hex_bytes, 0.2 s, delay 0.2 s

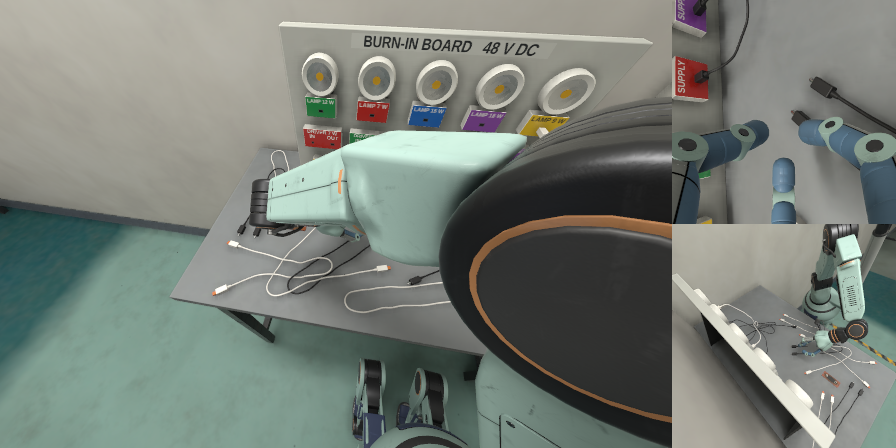R 60 440 341, 64 66 40, -56 75 -34, 27, tips 0 -22 146, 18 11 147, -19 11 146. Base. Head 10 54. Camera 1323, 0 80 59, 100 0 0

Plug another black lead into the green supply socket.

7FC847849800800800CEB800800800800800800800800800800800800800800
